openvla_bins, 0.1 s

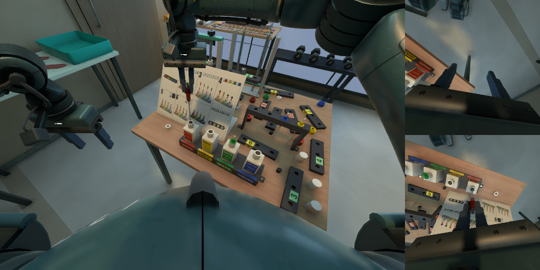R -47 -151 445, -1 64 77, -100 -3 1, 12. L -300 25 389, 0 63 77, -100 0 0, 70. Base. Head 0 50. Camera 547, 0 -64 -77

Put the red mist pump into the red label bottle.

128 132 133 128 128 128 22 128 128 128 128 128 128 162 128 128 128 128 128
